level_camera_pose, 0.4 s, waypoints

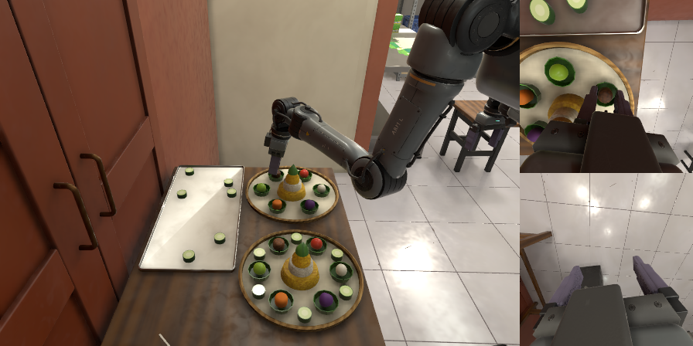R 818 611 1112, 0 100 0, 97 0 24, 94. L 48 608 953, -14 99 3, 22 0 98, 33. Base. Camera 1462, 0 55 83, 100 0 0
R704653528500600500597500524094 L512652488486599503522500598033 B500500500

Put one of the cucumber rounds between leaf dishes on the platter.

L480649491480597510537498593042
